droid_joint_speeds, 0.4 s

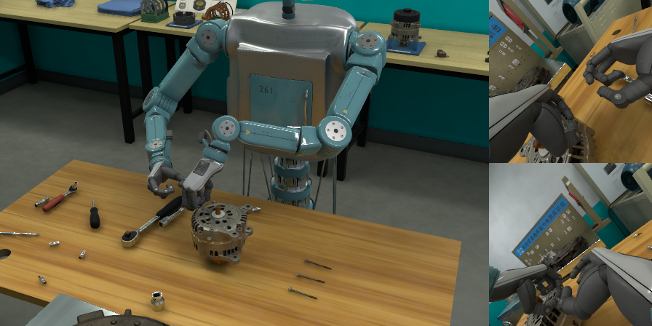R joints 18 40 -32 100 136 -4 -9, 539 -141 162, 30 95 -7, 95 -30 0, 10, tips 18 30 107, 17 65 108, 7 44 74. L joints 64 -2 -64 76 22 -79 48, 560 -78 130, 0 0 -100, -96 28 1, 0, tips 18 -35 107, 19 -54 109, 6 -45 62. Torso joints 288. Base. Camera 1671 512 958, -81 -33 -48, -38 93 -1

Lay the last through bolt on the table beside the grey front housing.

[0.00, 0.00, 0.00, -0.01, 0.00, -0.01, 0.00, 0.90, 0.000, 0.000, 0.000, 0.000, 0.000, 0.000, 0.000, 0.000, 0.000, 0.06, 0.02, -0.07, 0.00, 0.06, 0.02, 0.06, 1.00, -0.002, 0.008, 0.007, -0.002, -0.006, 0.007, 0.000, 0.000, 0.000, 0.001, 0.000, 0.000, 0.000]
